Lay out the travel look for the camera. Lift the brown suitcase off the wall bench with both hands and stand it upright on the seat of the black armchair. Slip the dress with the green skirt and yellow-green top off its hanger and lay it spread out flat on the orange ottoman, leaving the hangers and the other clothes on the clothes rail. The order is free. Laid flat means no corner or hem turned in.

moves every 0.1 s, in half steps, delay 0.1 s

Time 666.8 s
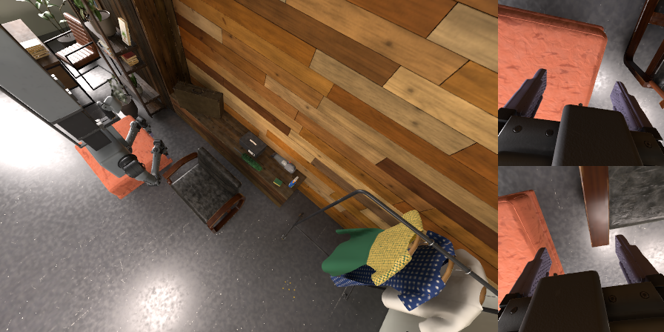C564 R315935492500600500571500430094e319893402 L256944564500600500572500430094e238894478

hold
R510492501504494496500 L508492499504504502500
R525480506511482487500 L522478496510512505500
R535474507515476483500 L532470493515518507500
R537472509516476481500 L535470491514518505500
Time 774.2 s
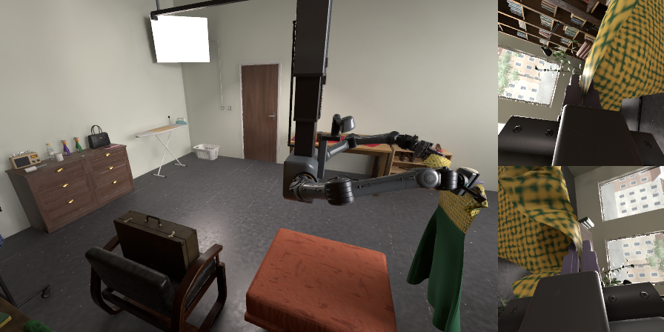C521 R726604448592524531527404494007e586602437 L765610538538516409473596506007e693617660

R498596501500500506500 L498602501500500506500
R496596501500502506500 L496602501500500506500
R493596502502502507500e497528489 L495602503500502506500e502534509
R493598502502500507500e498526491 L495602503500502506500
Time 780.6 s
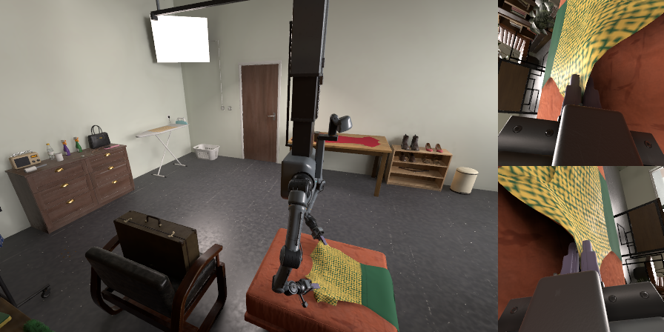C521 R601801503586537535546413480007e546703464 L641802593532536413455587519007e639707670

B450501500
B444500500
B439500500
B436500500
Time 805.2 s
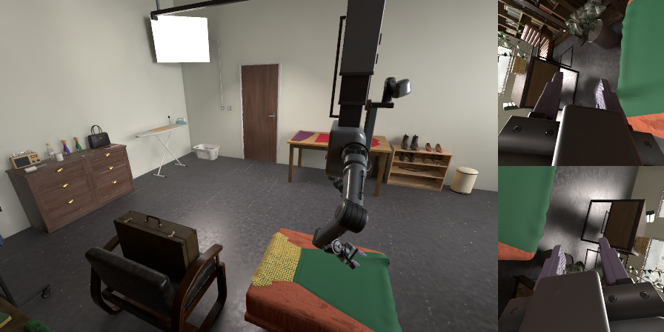C521 R643722475581556518553418520050e593621422 L690714590534537414454587519050e703630680

R500536500e501536498 L500536500e500536500
R500536500e501536498 L500536500e502536501
R501538498e500538500 L500538500e500538500
R500536500e500536500 L500538500e500536500
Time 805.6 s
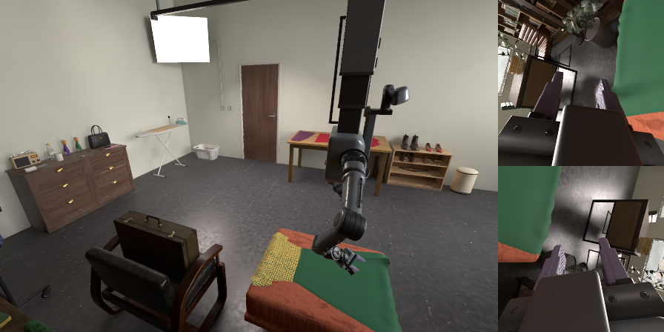C521 R643731475580556518553418520050e593629422 L690723590534537414454587519050e703639680

R500534500e500534500 L500534500e500534500
R500534500e498534499 L500532500e501534502
R500540500e500540500 L500540500e500540500
R500540500e500540500 L500540500e500540500
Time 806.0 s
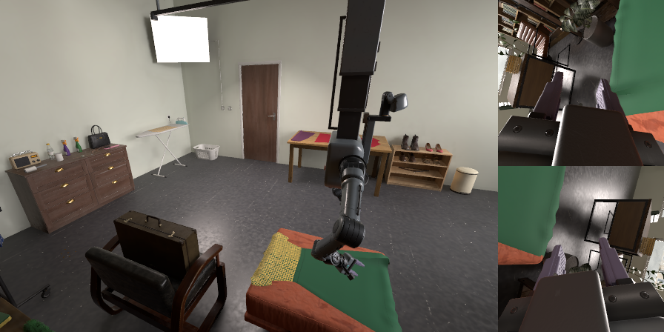C521 R643739474580556518553418520050e592637422 L690731590534537414454587519050e703647680

R500538500e500538500 L500538500e500538500
R500536500e500536500 L500536500e500536500
R500534500e500534500 L500534500e500534500
R500532500e501532498 L500532500e501532502
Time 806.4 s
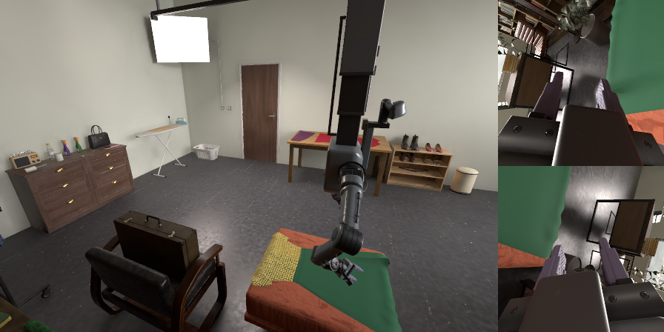C521 R643748475580556518553418520050e592646422 L690740590534537414454587519050e703655680

R500522500e499524496 L500522500e501526504
R500510500 L500510500
hold
hold
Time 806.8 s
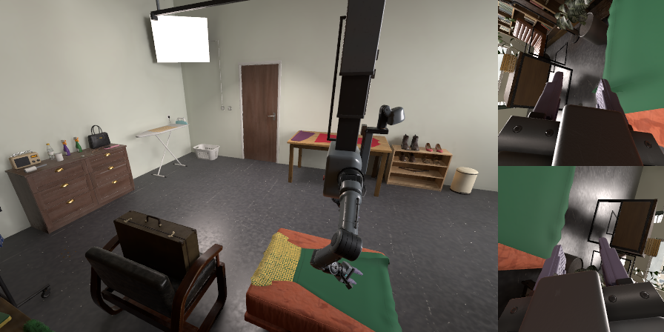C521 R643752474580556518553418520050e592651422 L690744590534537414454587519050e703661681

R500502500 L500502500
hold
L502502501500500500494
L519520497508498508500
L543544493516496519488
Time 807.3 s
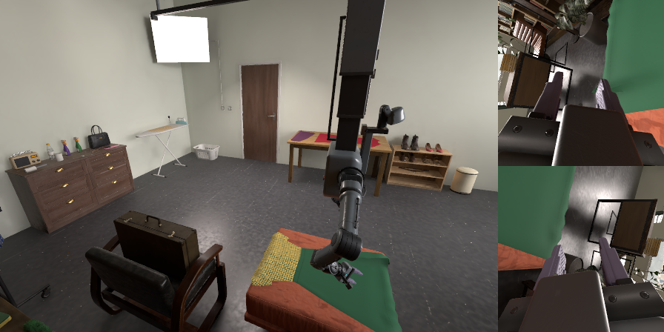C521 R643753474580556518553418520050e592651422 L690745590534537414454587519050e703661681

L557556491519494522500
L558560491523494523493
L554558492522494525500
L554558492522494525494
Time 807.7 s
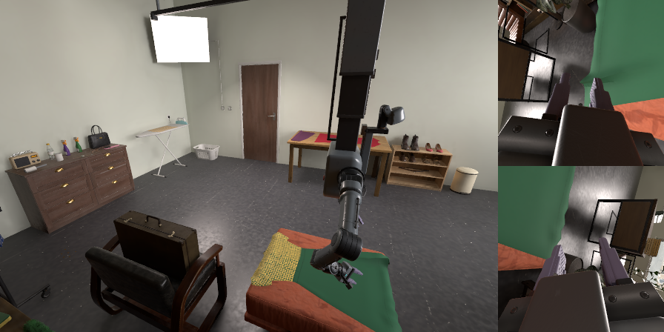C521 R643753474580556518553418520050e592651422 L701756588530554421440575528031e707659680

L554558492522494525500
L556556493520494524494
L554556492520494524500
L554556492522496525494
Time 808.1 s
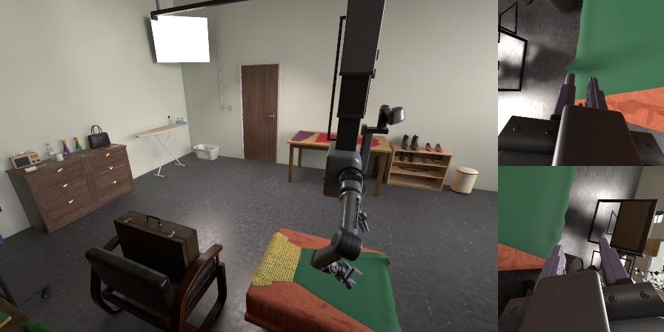C521 R643753475580556518553418520050e592651422 L713769586522570432426557536019e713659676

L554556492522496525500e541514464
L556554493522494525495e543518458
L554554494522494525500e540522453
L552554494522494525494e540524445
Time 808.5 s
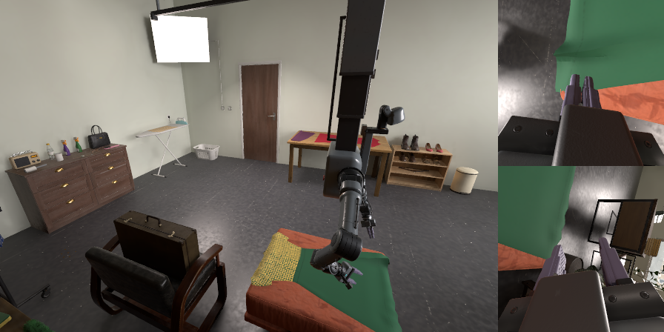C521 R643753475580556518553418520050e592651422 L725781584510583445416536540006e721663668

L552554494520494524500
L552552492521496522500
L533534495515498514500
L511510497507498506500
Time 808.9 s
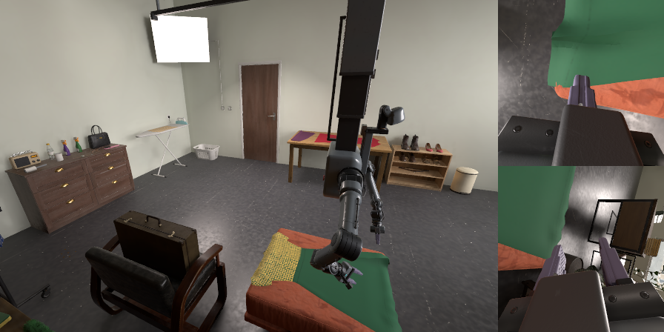C521 R643753475580556518553418520050e592651422 L737794583496591459410514540000e729669655

hold
L499500504
L500502500
L495522488
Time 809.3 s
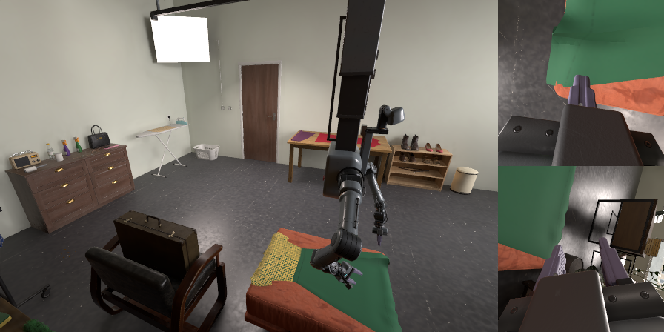C521 R643753475580557518553418520050e592651422 L738795583494592462409510540000e730670653

L486548477
L479562471
L478560473
L483552479
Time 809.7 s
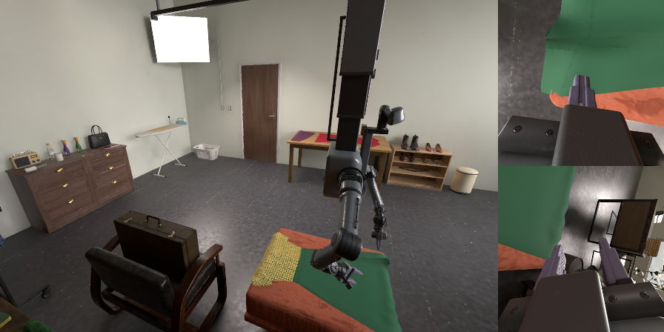C521 R643753474580557518553418520050e592651422 L736804579493592462409510540000e729677646

L488544484
L493536488
L496528493
L497522495
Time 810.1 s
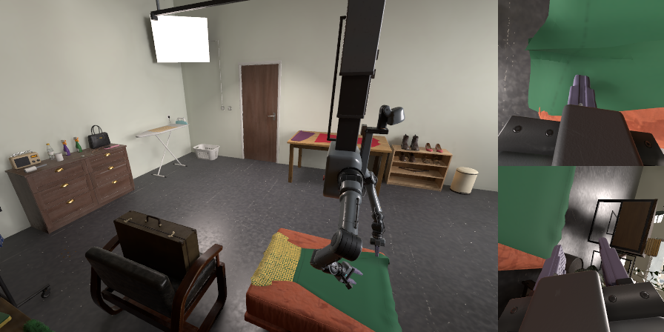C521 R643753475580557518553418520050e592651422 L733814575494592462409510540000e726684638

L497520495
L497522495
L497522495501500498500
hold
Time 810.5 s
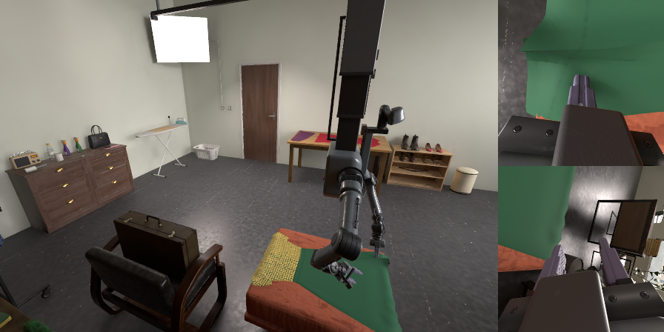C521 R643753475581556518553418520050e592651422 L733815574493592462409510540000e725686636

hold
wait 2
L499516498
L500510500e502502494
L502508509
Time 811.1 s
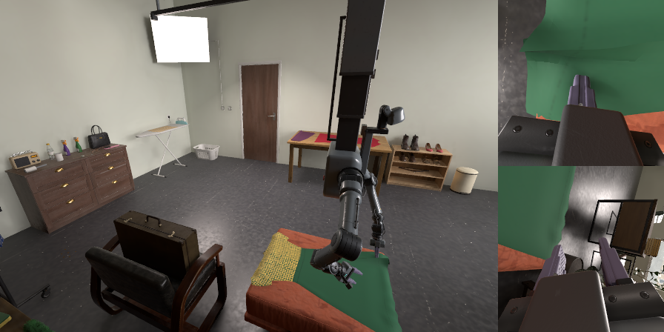C521 R643753475581556518553418520050e592651422 L733815574493592462409510540000e725686637

L503508518
L505508528
L508508539
L505508541
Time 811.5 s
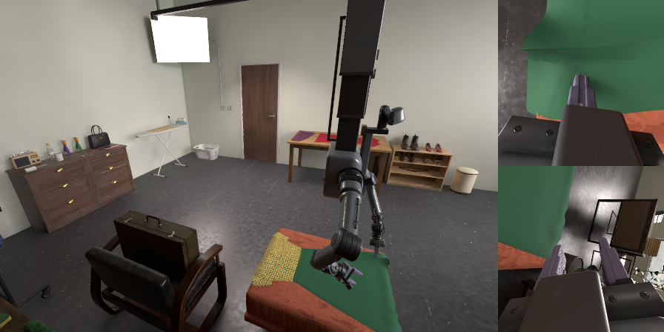C521 R643752474580557518553418520050e592651422 L733815576494592461409511540000e726685638

L505508541
L504508537
L505506535
L504506530
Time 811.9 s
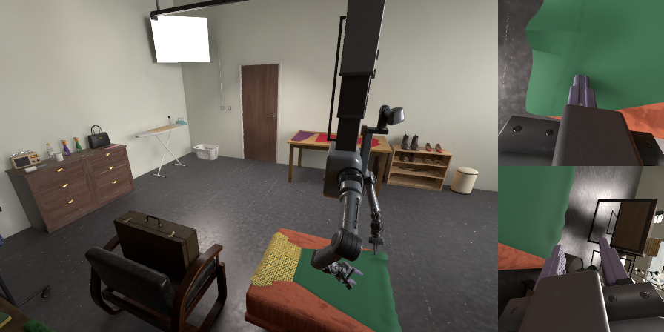C521 R643752474580556518553418520050e592651422 L735816582494592461409511540000e725684641

L504506524
L502506517
hold
hold
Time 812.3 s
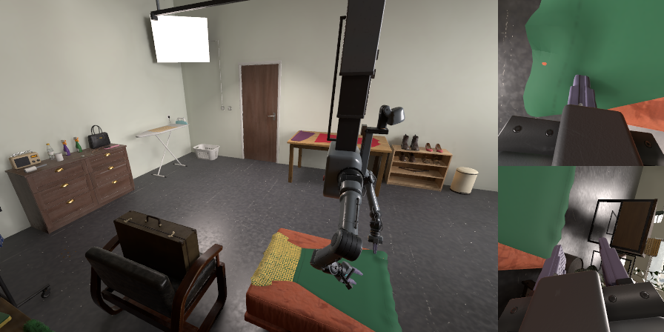C521 R643752474580556518553418520050e592651422 L735816585494592461409511540000e725683642

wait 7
L503506518
L504506524
L503506526
L502502521
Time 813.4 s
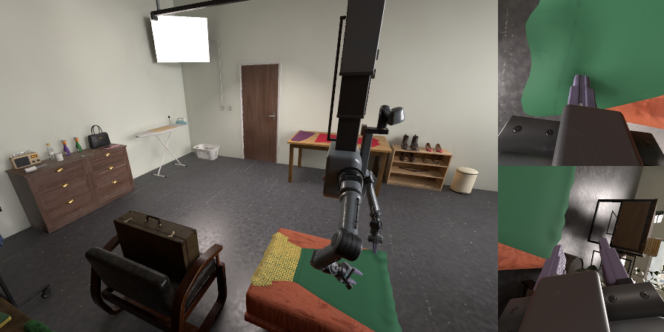C521 R643753474580557518553418520050e592651422 L736816586494592461409511540000e725683643

L502490515
L500470508500500500510
L496442505500500500500
L492418506500500500525
